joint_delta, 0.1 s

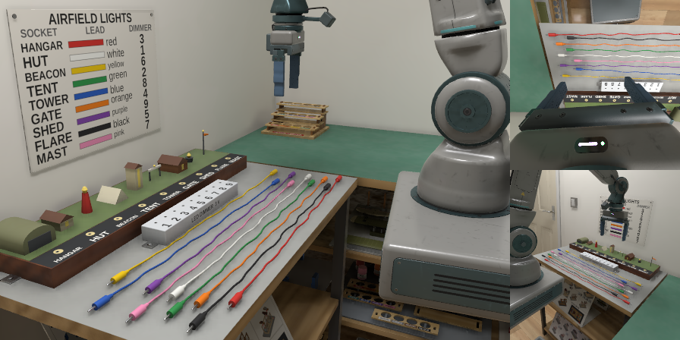R joints 14 11 -17 113 4 57 -32, 429 -202 264, 0 0 -100, 0 100 0, 110. Torso joints 532. Base. Camera 138 847 426, 31 -90 -31, -94 -33 0

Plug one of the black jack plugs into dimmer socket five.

R504500504502499497501500 T475 B500500500
